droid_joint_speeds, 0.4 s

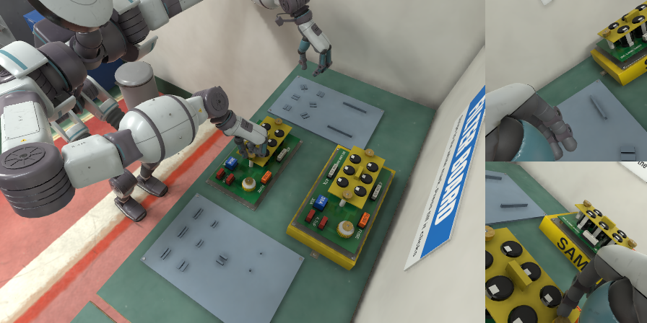R joints 144 29 -105 114 63 -62 73, 725 74 895, 4 1 -100, 93 37 4, 8, tips 16 38 153, 29 76 155, 9 56 87. L joints 148 81 -99 108 79 -67 30, 726 486 975, 1 -1 -100, -100 0 -1, 29, tips 22 -33 153, 34 -82 155, 9 -83 154. Torso joints 269. Base. Camera 1031 -477 1721, -31 50 -81, 84 54 2

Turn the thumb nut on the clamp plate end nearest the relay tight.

[0.00, 0.00, 0.00, 0.00, 0.00, 0.00, 0.00, 0.91, -0.009, -0.048, 0.011, -0.010, 0.048, 0.012, 0.000, 0.000, 0.000, 0.00, 0.00, 0.00, 0.00, 0.00, 0.00, 0.00, 0.75, 0.000, 0.000, 0.000, 0.000, 0.000, 0.000, 0.000, 0.000, 0.000, 0.000, 0.000, 0.000, 0.000]
